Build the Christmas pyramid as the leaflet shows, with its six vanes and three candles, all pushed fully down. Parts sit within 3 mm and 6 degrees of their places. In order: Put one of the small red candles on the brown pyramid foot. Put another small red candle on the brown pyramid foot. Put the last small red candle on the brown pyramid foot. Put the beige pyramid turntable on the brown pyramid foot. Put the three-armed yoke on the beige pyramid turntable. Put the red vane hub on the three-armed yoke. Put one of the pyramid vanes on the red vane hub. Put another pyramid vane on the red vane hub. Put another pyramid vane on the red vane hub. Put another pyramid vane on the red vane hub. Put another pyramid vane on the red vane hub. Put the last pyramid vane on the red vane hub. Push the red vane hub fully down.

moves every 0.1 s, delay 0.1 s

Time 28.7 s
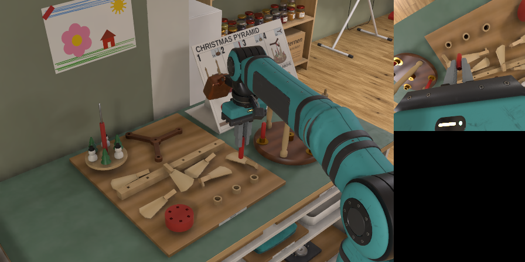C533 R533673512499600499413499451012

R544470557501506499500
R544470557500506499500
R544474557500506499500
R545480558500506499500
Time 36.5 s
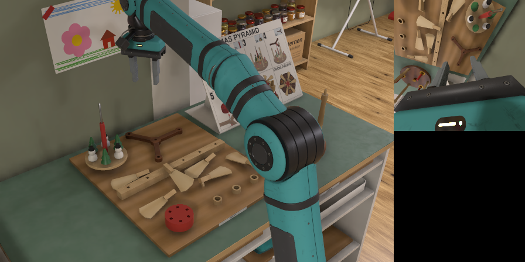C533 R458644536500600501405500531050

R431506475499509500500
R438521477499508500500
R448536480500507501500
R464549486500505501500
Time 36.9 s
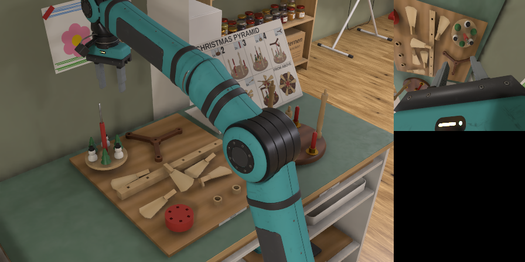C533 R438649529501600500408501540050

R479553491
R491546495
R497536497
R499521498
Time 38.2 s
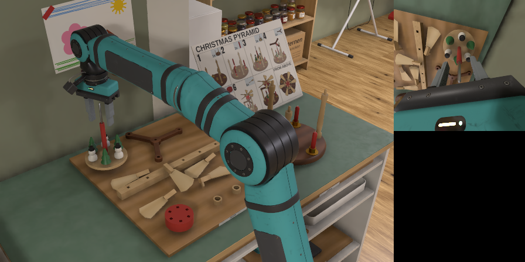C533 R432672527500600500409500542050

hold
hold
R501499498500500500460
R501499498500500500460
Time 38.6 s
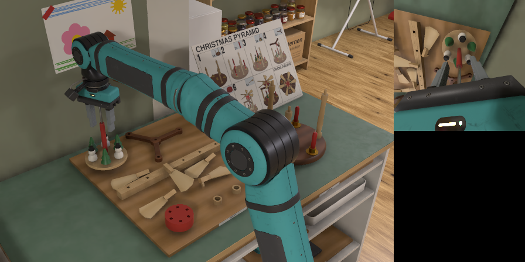C533 R432675527500600500409500542050

R500499498500500500460
R500499499500500500473
hold
hold
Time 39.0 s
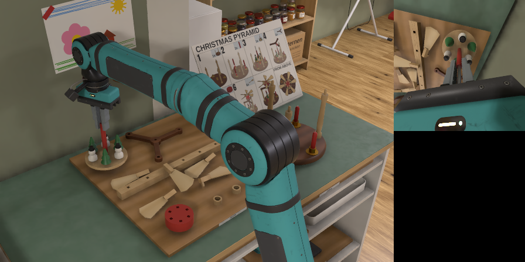C533 R432675527500600500409500542013

R500498499
R501493499
R501486499
R501477498
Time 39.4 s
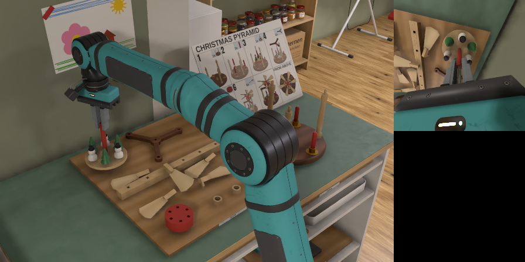C533 R432674527500600500409500542013

R500472498
R500471499
R500475499
R501483499
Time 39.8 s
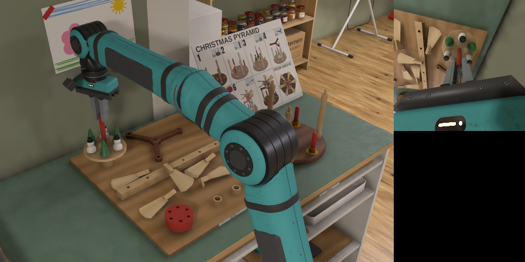C533 R432666527500600500409500542013

hold
hold
hold
hold
R509495500
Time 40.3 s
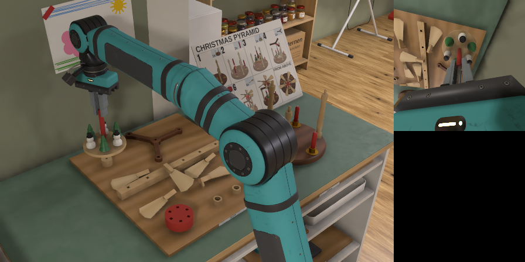C533 R433664527500600500409500542013

R520492503
R537486506
R551482509
R562479512
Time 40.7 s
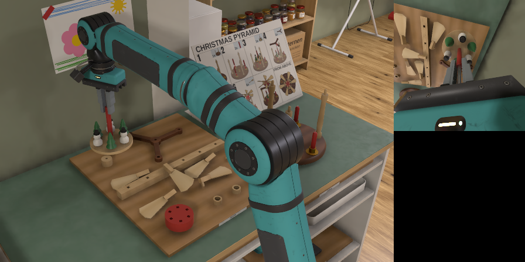C533 R442661529500600500409500542013

R568478513
R571477514
R572477514501501499500
R572477513
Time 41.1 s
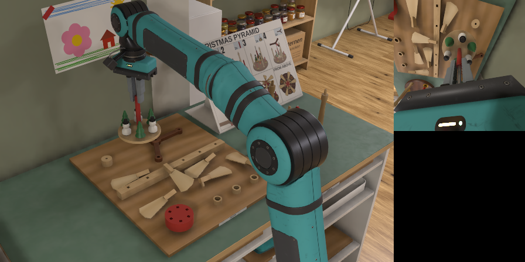C533 R464655534499600500409500542013

R572477513
R572477513
R573477514500500500500
R573478514
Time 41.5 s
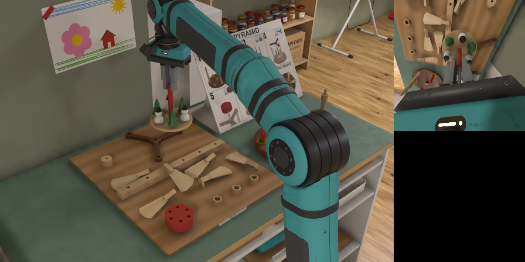C533 R486648538500600500410500543013

R573479514
R572479513
R572479513
R573478514500501499500
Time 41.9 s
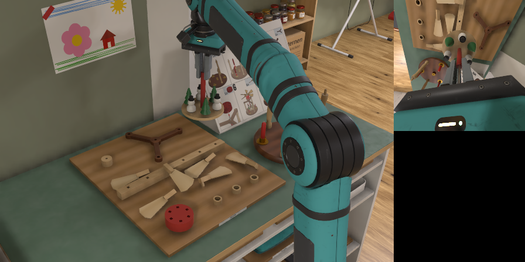C533 R509642543499600500410500543013

R573478514
R573479514
R573479514
R573479514
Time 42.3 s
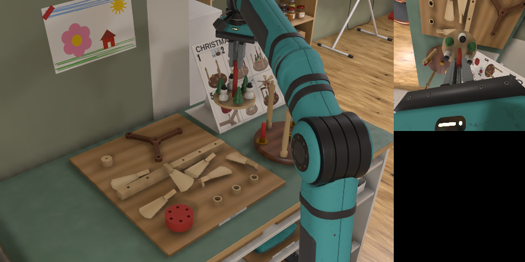C533 R533635548500600500410500544013

R573479514
R573481514
R573486514501501500500
R569501513
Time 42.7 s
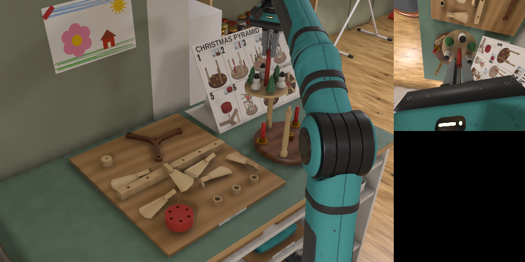C533 R556630553500600500410500544013

R562519511
R546542508
R530558505
R515566502500500499500
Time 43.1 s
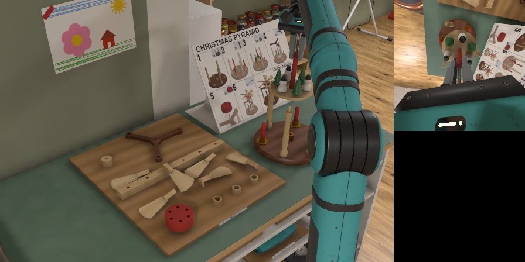C533 R572640557499600500410499544013

R506566500
R502556499
R500543499
R500530498
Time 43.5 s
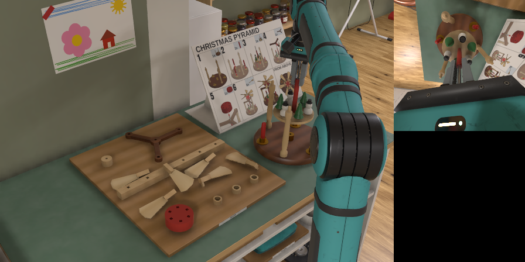C533 R574659557500600500410500544013

R500521498
R500514498
R500509499
hold
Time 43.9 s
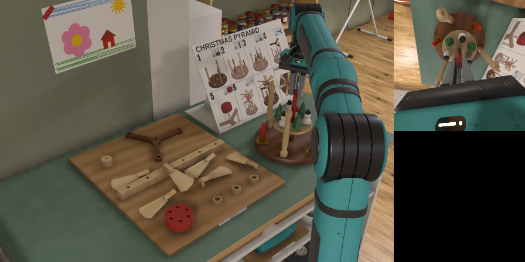C533 R574665557500600500410500544013

hold
hold
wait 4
R501500498
R500502498
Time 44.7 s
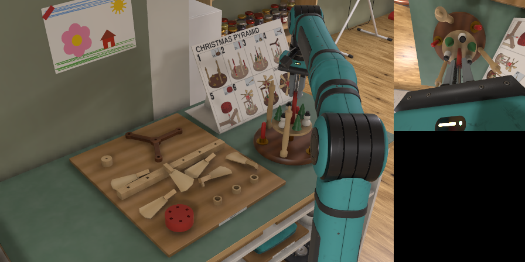C533 R573666557500600500410500544013

R500504498
R500505498
R500506499
R500506499
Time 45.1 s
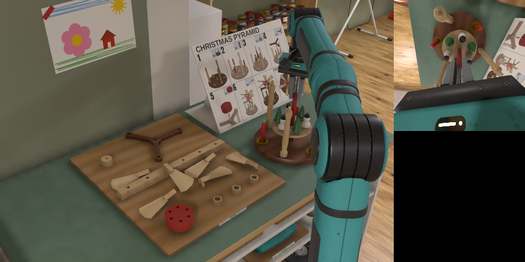C533 R573668557500600500410500544013

R500506499
R501506498
R501506498
R501506498
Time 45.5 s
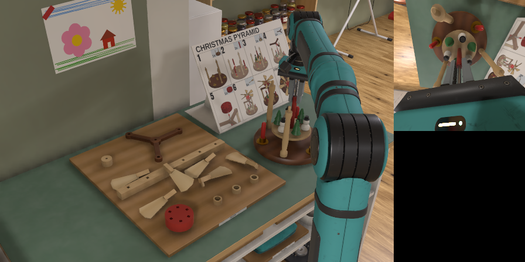C533 R574671557500600500410500544013

R500506499
R500506499
R500505499
hold
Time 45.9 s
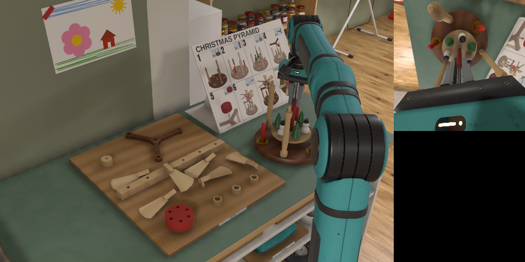C533 R573673557500600500410500544013

hold
hold
R500500498499500500527
R500499498
hold
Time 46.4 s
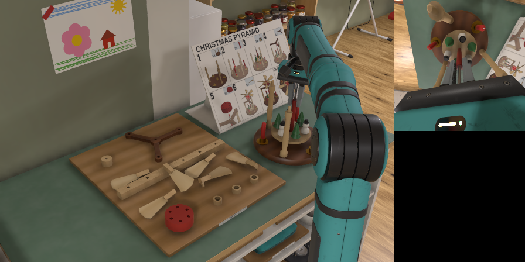C533 R573674557500600500410500544037

hold
hold
R501498499
hold
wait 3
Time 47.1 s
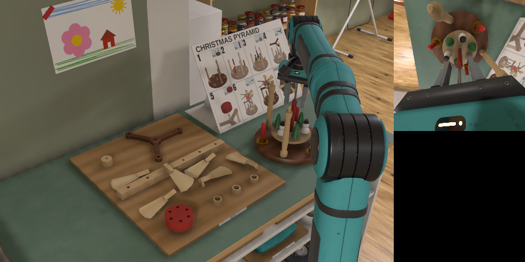C533 R574673557500600499410500544040

R500490499
R500479499
R500464499
R500453499
R500445498
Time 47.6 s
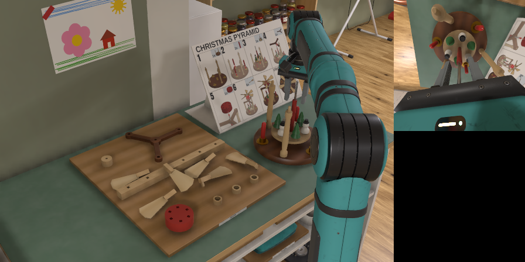C533 R573667557500600499410500544040

R496442498500500500497
R481446499500502500500
R463454500500504500500
R446466501500506500500
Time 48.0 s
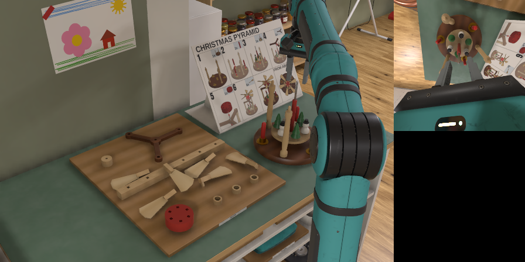C533 R571649557500600500411500545037

R436476500500508500500
R431487500500508501500
R429495500500508501500
R429504501500508501500
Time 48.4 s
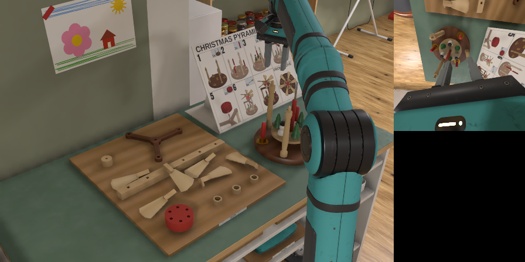C533 R551642558500600500415500552037

R429512501500508500500
R431520501500508500500
R433526500500508501500
R435530500500508501500
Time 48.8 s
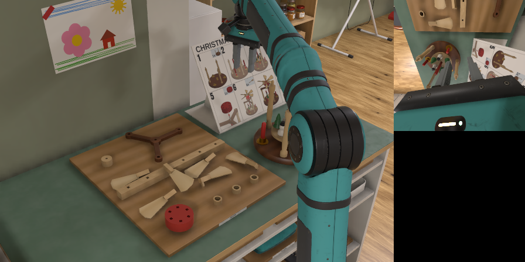C533 R528646558501600500420501560037

R436533500501508501500
R437534500501508501500
R437535500500507501500
R438535500500507501500
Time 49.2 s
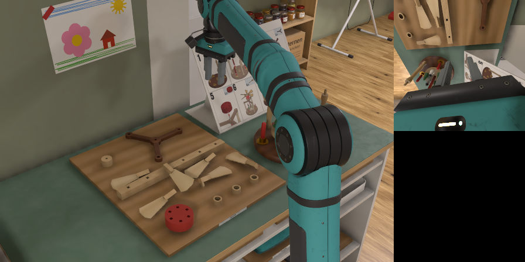C533 R507657559500600500425500567037

R438535501500507500500
R439538500500507500500
R442541500500507500500
R449547500500506501500
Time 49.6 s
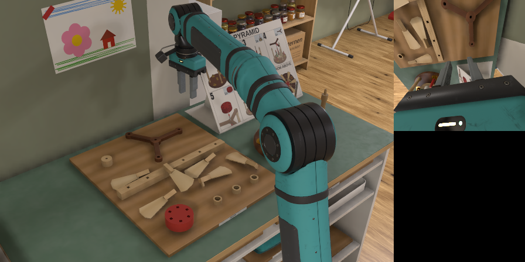C533 R488669559501600500431501572037

R457553500500505501500
R469555499
R480554499501502501500
R489545499
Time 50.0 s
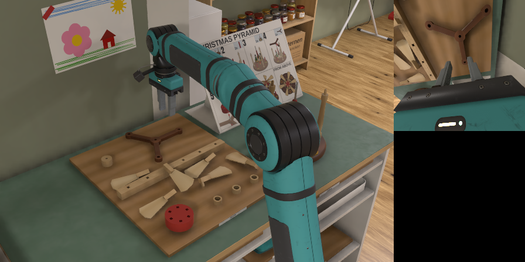C533 R474686560500600500435500576037

R496533499501501500500
R499520499
hold
hold
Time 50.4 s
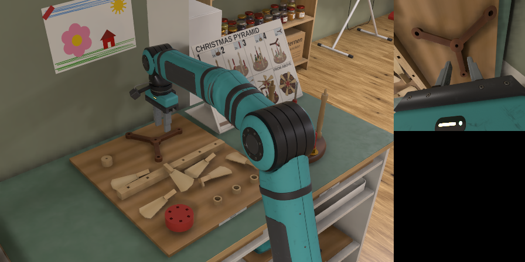C533 R472697560500600500436500576037

hold
hold
R500507499
R500516499499500501500
R500523499
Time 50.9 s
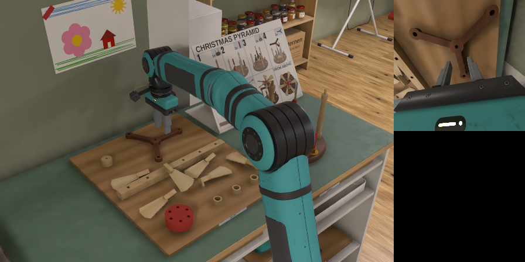C533 R472699560500600500436500576037

R501524499
R501517499
hold
hold
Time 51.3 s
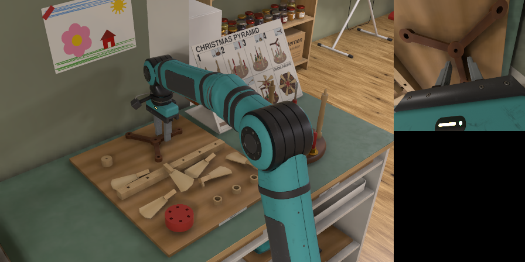C533 R472706560499600499436500576037

R500499499501500500463
hold
hold
hold
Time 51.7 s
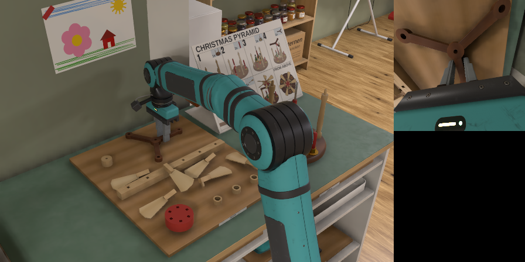C533 R472707560499600500436500576015

hold
R500492498
R500484499
R501478499
R501477499
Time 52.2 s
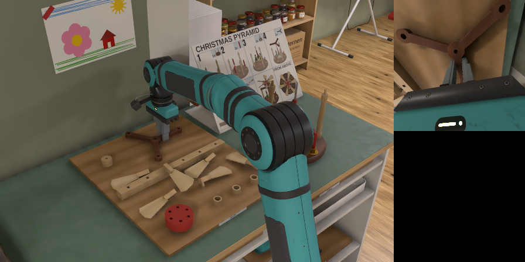C533 R472704560499600500436500576015

R501482499
hold
hold
hold
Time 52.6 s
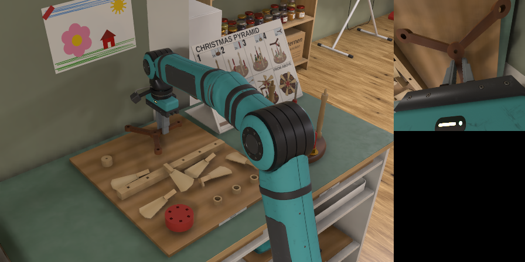C533 R472699560499600500436500576015

hold
R500489498
R500478498
R503460498
R508447499500501500500
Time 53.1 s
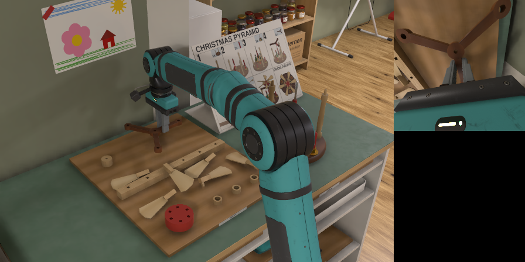C533 R472696560499600500436500576015

R519439499500503500500
R530438498500504500500
R544444498500506500500
R554453497500507500500
